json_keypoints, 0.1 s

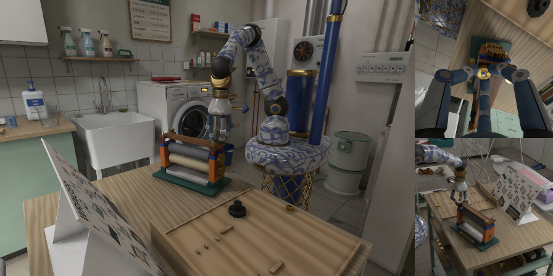R 431 -12 194, 0 0 -100, 99 -11 0, 18, tips 0 -18 146, 16 7 146, -12 9 146. Base. Camera 1005 517 444, -66 -69 -30, -72 69 1
{"arm": {"points": [431.3, -12.2, 314.2, 412.1, -9.7, 194.3, 449.7, -14.0, 194.2], "thumb": [0.0, -18.4, 146.4], "index": [15.9, 7.0, 145.9], "middle": [-12.1, 9.2, 146.0]}, "base": [0.0, 0.0, 0.000]}

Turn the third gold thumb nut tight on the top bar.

{"arm": {"points": [431.3, -11.3, 315.0, 420.2, -7.5, 195.1, 441.6, -14.3, 195.0], "thumb": [0.0, 1.5, 135.5], "index": [-6.6, -3.7, 132.8], "middle": [5.8, -9.9, 131.0]}, "base": [0.0, 0.2, 0.000]}
